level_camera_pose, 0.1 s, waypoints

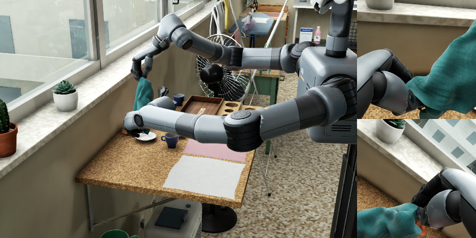R -125 478 1509, 0 100 -3, -96 1 27, 0, tips 12 53 120, 24 58 125, 6 63 123, -13 56 121. L -141 631 1418, 7 74 67, 99 1 -11, 0, tips 17 -38 124, 24 -49 125, 6 -46 124, -13 -48 121. Base. Camera 794, 0 39 92, 100 0 0
R469620627500600497404501527000t500500500i500500500m500500500r500500500 L465658604507574567599501489000t500500500i500500500m500500500r500500500 B500500500

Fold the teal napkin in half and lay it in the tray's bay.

R469620628499600497404500527000t509523487i498480491m500495498 L465652601507575566599501488000t505464482i498521490m500509495
